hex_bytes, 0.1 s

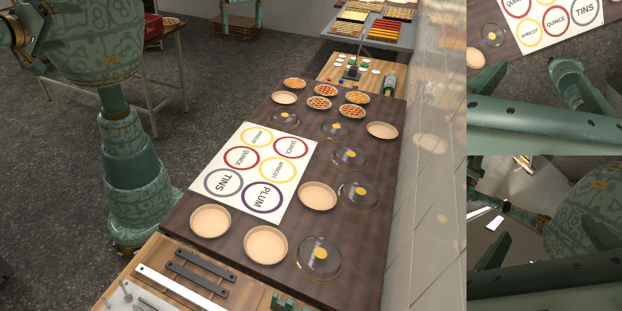R -409 247 759, 41 22 89, -66 74 12, 110. L 30 317 986, 4 100 -7, -87 0 -49, 110. Base. Camera 790, 0 66 75, 100 0 0

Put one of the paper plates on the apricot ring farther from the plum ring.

8768C47D26638EE7CF000800800800800800800000800800800
